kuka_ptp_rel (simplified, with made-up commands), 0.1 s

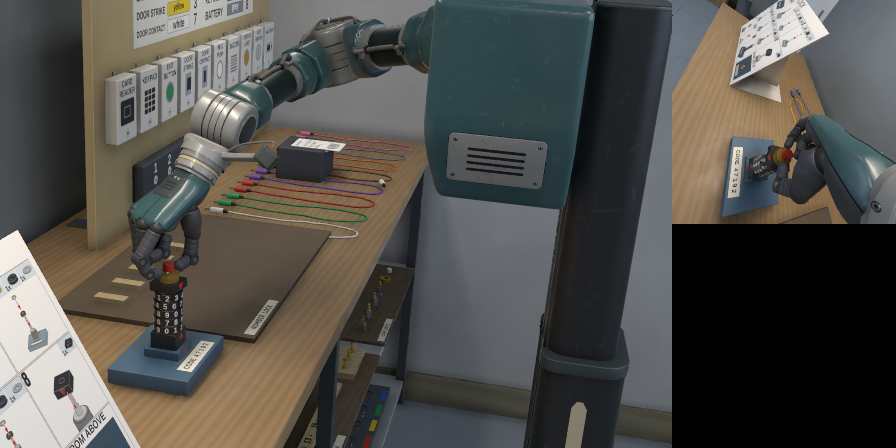R joints 75 44 -97 119 57 -44 23, 436 16 131, 1 2 -100, 48 88 3, 12, tips 15 28 106, 18 66 107, 6 44 69, -10 41 61, -21 40 56. Torso joints 754. Base. Camera 16 1088 605, 17 -93 -32, -98 -20 6

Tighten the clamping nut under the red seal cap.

PTP_REL {A1 -0.03, A2 -0.05, A3 0.02, A4 0.13, A5 -0.41, A6 -0.29, A7 0.46}
GRIP(0.0)
SET_thumb({thumb_x 0.2, thumb_y 1.0, thumb_z -0.4})
SET_index({index_x 0.0, index_y -1.0, index_z -0.9})
